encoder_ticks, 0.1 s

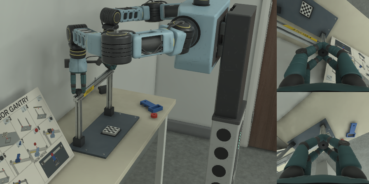R joints 77 19 -80 98 79 -97 -163, 431 -11 248, 0 0 -100, -50 -87 0, 0, tips 20 -1 129, 19 5 130, -19 8 131, -19 -4 131. L joints 100 68 -106 114 -89 83 164, 430 287 250, -1 0 -100, -47 88 1, 0, tips 20 2 130, 19 -6 130, -19 -6 130, -19 6 130. Torso joints 755. Base. Camera -283 1666 924, 30 -87 -40, -94 -34 4
2925,2268,1137,3160,2943,945,190,0,20,-1,129,19,5,130,-19,8,131,-19,-4,131,3191,2824,845,3347,1037,2995,3909,0,20,2,130,19,-6,130,-19,-6,130,-19,6,130,755,0,0,2048

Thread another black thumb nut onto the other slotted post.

2921,2270,1135,3161,2939,949,189,0,19,4,127,19,-5,126,-19,-5,125,-19,9,124,3191,2824,845,3346,1037,2995,3909,0,19,-4,127,19,5,125,-19,5,125,-19,-5,124,755,0,0,2048
